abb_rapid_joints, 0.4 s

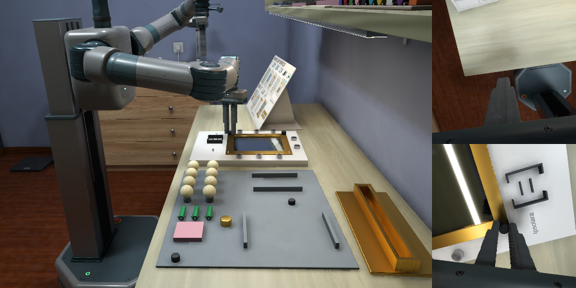R joints 84 24 -89 110 84 -90 21, 530 -48 46, 0 0 -100, -91 42 0, 18. L joints 120 67 -86 128 -61 106 -114, 403 340 301, 0 0 -100, 0 -100 0, 0. Torso joints 636. Base. Camera 557 -1406 512, -6 93 -36, 100 5 -3
T_ROB_R: MoveAbsJ [84.0,24.0,-89.4,110.4,84.1,-89.9,21.3], vmax, fine, tool0;
T_ROB_R: g_MoveTo 17.7;
T_ROB_L: MoveAbsJ [120.0,66.5,-86.5,128.2,-60.8,105.9,-113.6], vmax, fine, tool0;
T_ROB_L: g_MoveTo 0.0;
Set_torso [635.6];
Set_base [0.0,0.0,0.0];

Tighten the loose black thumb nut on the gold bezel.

T_ROB_R: MoveAbsJ [82.3,23.8,-87.1,110.2,83.4,-92.3,82.8], vmax, fine, tool0;
T_ROB_R: g_MoveTo 11.1;
T_ROB_L: MoveAbsJ [120.0,66.5,-86.5,128.2,-60.8,105.9,-113.5], vmax, fine, tool0;
T_ROB_L: g_MoveTo 0.2;
Set_base [0.0,-0.2,0.0];
